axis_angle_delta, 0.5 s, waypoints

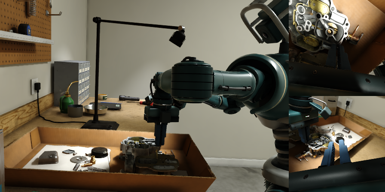R 409 223 176, 6 98 -21, 91 3 42, 12. L 291 346 80, 0 0 -100, -50 -87 0, 6. Camera -231 1007 368, 67 -73 -16, -73 -68 6

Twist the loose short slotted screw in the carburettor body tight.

right position: 0.0 0.0 0.0
left rotation: 0.00 0.00 1.00 35.5; gripper: 1.2
